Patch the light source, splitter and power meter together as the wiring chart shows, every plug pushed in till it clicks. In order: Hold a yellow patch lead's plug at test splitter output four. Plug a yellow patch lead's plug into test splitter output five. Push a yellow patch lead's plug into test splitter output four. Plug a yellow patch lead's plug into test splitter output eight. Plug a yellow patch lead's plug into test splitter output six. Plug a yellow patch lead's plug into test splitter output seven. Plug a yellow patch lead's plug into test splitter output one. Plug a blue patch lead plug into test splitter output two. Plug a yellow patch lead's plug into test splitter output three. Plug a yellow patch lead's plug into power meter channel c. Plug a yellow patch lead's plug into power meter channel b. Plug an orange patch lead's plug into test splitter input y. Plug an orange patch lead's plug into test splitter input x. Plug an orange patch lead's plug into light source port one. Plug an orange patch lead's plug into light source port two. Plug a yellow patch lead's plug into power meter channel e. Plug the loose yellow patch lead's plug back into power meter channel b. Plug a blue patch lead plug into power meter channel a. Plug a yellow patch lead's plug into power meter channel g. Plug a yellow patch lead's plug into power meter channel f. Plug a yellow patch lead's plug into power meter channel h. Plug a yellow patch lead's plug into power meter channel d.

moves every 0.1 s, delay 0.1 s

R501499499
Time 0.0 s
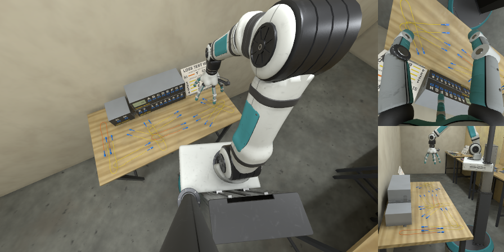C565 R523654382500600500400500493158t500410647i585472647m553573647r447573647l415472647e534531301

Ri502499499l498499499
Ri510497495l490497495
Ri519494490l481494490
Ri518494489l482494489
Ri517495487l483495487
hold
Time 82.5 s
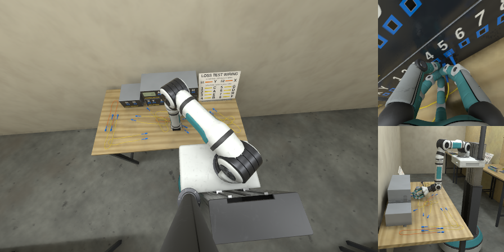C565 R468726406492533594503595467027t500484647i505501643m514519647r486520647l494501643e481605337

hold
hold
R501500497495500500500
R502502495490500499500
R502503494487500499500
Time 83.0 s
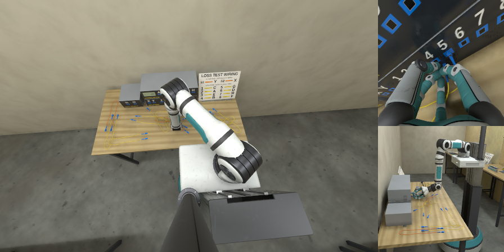C565 R468727406492535593503594465027t500484646i505501643m514519647r486520647l494501643e481603337

R502503495488500499500
R501501496492500499500
R501500498497500500500
hold
R501499499
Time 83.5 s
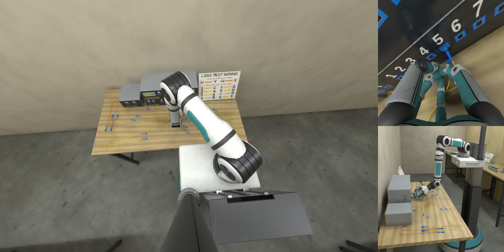C565 R468729404493550586504587450026t500484646i505501643m514518646r486520647l494501643e483596337

hold
Rm496495500r504495500
hold
Rm495495500r504495500
Rm495495500r504495500
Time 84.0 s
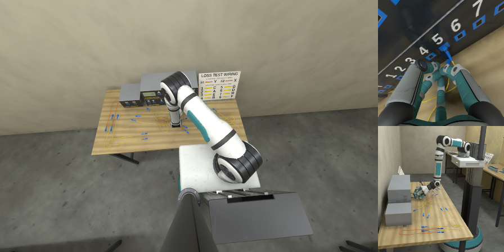C565 R468729404493550586504587450021t500484647i505501643m512515646r488517647l494501643e483596337

Rm496495500r504495500
Rm496495499r504495499
Rm495494498r504494498
Rm495493497r505493497
hold
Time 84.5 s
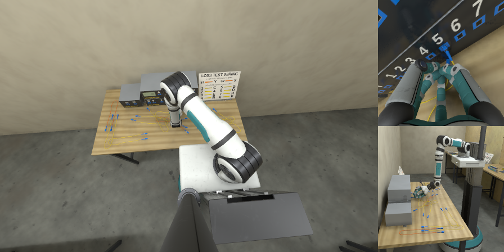C565 R468729404493550586504587450012t500484647i505499643m507511648r493511648l494499644e483596337

hold
R502489492
R502480485
R502475482
R503476482
R503476483
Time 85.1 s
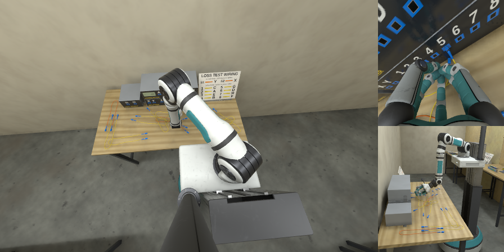C565 R468722399493550586504587450011t500484647i505498643m507510648r493510648l494498644e482589335

R502478484
R502486490
R501495496
hold
hold
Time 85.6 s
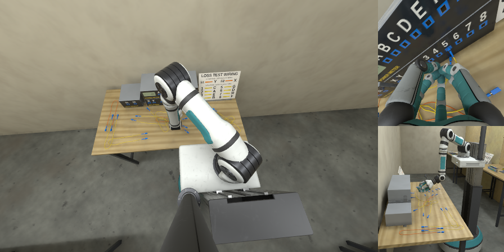C565 R469713393493550586504587450011t500484647i505498643m507510648r493510648l494498644e482581330

R499497493499504500500t500489501i516495507m500500493r500500493l484495507
R497495487499509501500t500478494i571477508m504506485r495506485l430477507
R494493484498515503500t500484489i607467485l394467484
R494493484497521506500t500495487
R494494485496525508500t500503492i546485475m503504498l454485475
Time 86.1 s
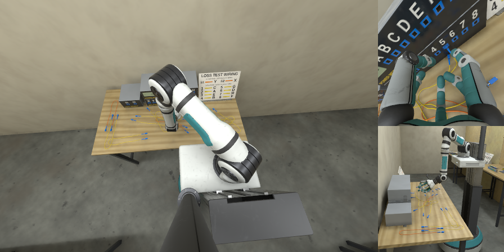C565 R467712389503552586496586448027t500467641i567478654m509512635r491513634l433478654e477579325

R494495484495526510500t500507496
R493495485494526511500t500506499
R493496486494525512500t500505499
R492499489494525514500t500505500
R492502493494525514500t500506500
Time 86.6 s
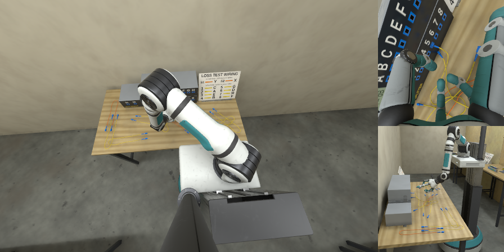C565 R464710380530562573456576452028t500474633i613463629m512516633r488516633l388464629e473575316

R492505498493524514500t500503499i499500500m499498499r501498499l501500501
R494507502494524515500t500501500i500500499m500500499r500500499l500499500
R496507505494524515500t500501500i501500499m500501500r500501500l499500500
R496507506494524515500m500501500r500501500
R497507507494524515500
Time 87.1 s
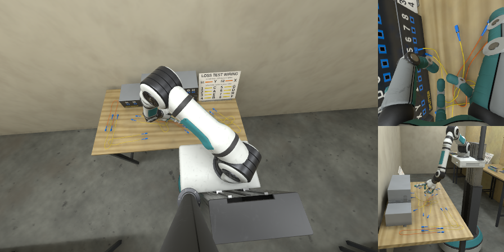C565 R460714379539578549420555474024t500479633i612463629m511516632r489516632l387463629e475575319

R497507507494524515500
R497507507494524515500
R498507507495524515500
R498507507495524515500
R499506507494524515500
